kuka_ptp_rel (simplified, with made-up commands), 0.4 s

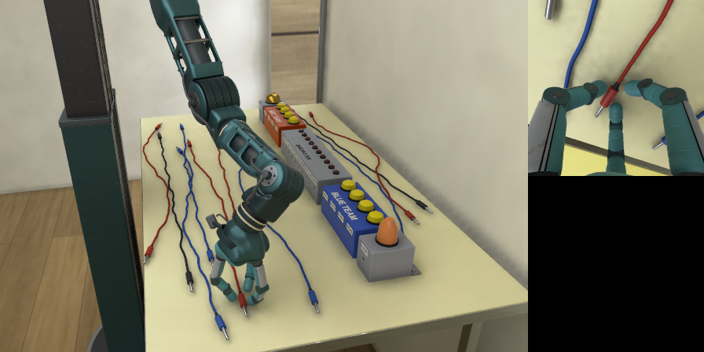R joints 72 38 42 -38 -94 -69, 164 -463 799, 0 0 -100, 100 0 0, 27, tips 0 -22 153, 19 11 152, -19 11 152. Torso joints 722. Base. Camera 42 -1186 1417, 20 87 -45, 97 -22 -1

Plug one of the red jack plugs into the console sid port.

PTP_REL {A1 0.01, A2 0.13, A3 -0.86, A4 0.03, A5 0.59, A6 0.44}
GRIP(26.7)
